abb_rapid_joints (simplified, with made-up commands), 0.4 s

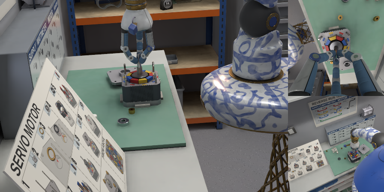R joints -26 7 -28 123 4 51 36, 407 1 141, 0 -1 -100, 77 -64 1, 5, tips 0 -9 146, 9 6 146, -10 6 146. Torso joints 536. Base. Camera 451 1180 583, -4 -90 -43, -100 7 -5
MoveAbsJ [-26.5,6.8,-27.6,122.9,3.6,50.9,36.2], v10, fine, tool0;
g_MoveTo 5.1;
Set_thumb [0.0,-9.4,146.0];
Set_index [9.1,5.6,146.1];
Set_middle [-9.9,6.1,146.4];
Set_torso [536.3];
Set_base [0.0,0.0,0.0];

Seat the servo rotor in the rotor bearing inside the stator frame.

MoveAbsJ [-26.3,7.4,-27.6,123.1,4.1,50.1,35.8], v20, fine, tool0;
g_MoveTo 26.5;
Set_thumb [0.0,15.8,129.1];
Set_index [-20.9,-12.4,121.1];
Set_middle [21.1,-11.9,120.2];
